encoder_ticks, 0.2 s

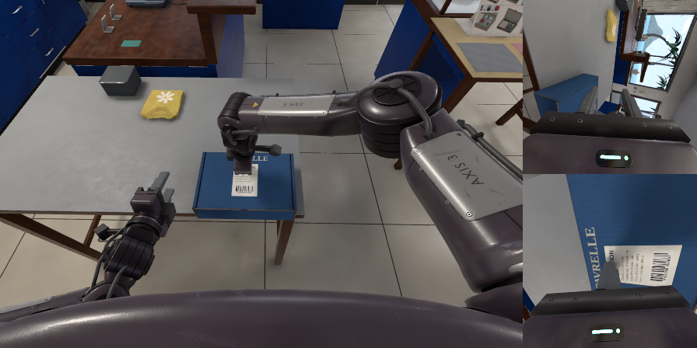R joints 84 -4 -116 62 -59 -10 70, 562 50 89, 29 0 -96, -96 2 -29, 0. L joints -1 68 -68 130 61 -29 -56, 431 237 191, 94 -2 -34, 34 -1 94, 44. Torso joints 842. Base. Head 0 57. Camera 125 2 720, 54 0 -84, 0 -100 0
3004,1999,731,2752,1380,1939,2841,0,2035,2822,1278,3527,2745,1717,1412,44,842,0,0,2048,2047,2700

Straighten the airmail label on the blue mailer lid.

3002,2005,732,2770,1376,1933,2849,0,2035,2822,1278,3528,2744,1716,1413,44,842,0,0,2048,2047,2700
